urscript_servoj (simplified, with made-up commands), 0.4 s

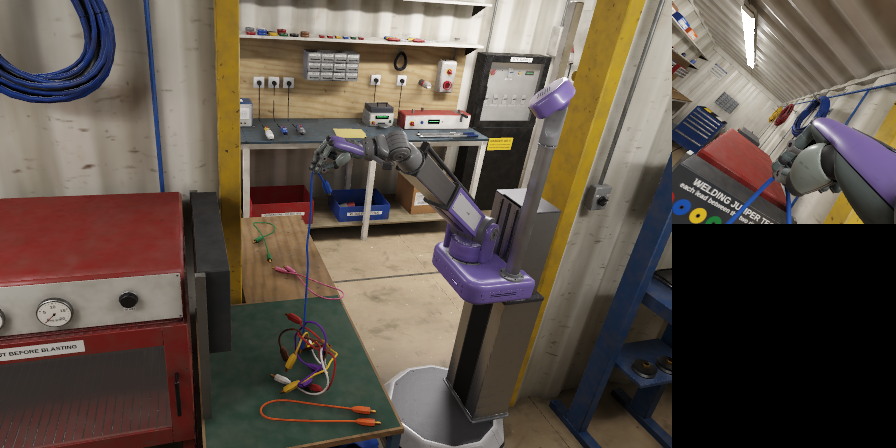R joints -30 127 232 -44 -55 35, 767 283 687, 72 -6 -70, 69 -6 72, 0, tips 15 42 123, 23 46 118, 6 53 126, -8 29 64, -17 31 56. Torso joints 703. Base. Camera 1098 1494 1157, -28 -85 -45, -96 28 8
servoj([-0.5239, 2.2105, 0.232, -0.7751, -0.9544, 0.6037])
rq_move(255)
set_thumb([0.015, 0.042, 0.123])
set_index([0.023, 0.046, 0.118])
set_middle([0.006, 0.053, 0.126])
set_ring([-0.008, 0.029, 0.064])
set_little([-0.017, 0.031, 0.056])
set_torso([0.703])
set_base([0.000, 0.000, 0.0000])

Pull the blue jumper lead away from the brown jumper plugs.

servoj([-0.5252, 2.2293, 0.241, -0.7682, -0.9676, 0.5892])
rq_move(253)
set_thumb([0.021, 0.080, 0.099])
set_index([0.018, 0.033, 0.111])
set_middle([0.004, 0.028, 0.110])
set_ring([-0.008, 0.029, 0.063])
set_little([-0.017, 0.031, 0.057])
set_torso([0.704])
